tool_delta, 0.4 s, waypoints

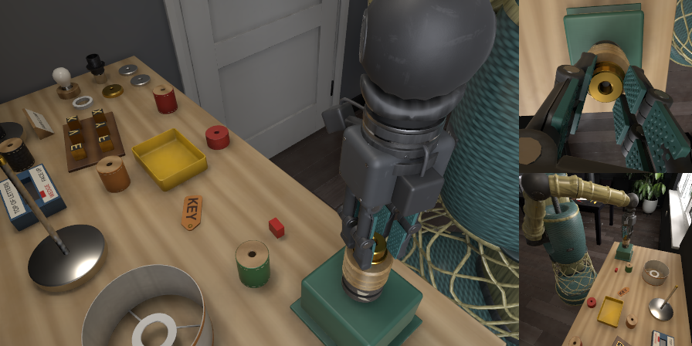R 107 352 257, 0 100 0, 95 0 31, 29. Camera 547, -4 69 72, 100 6 0

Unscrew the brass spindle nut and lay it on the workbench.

R501499501500499410471
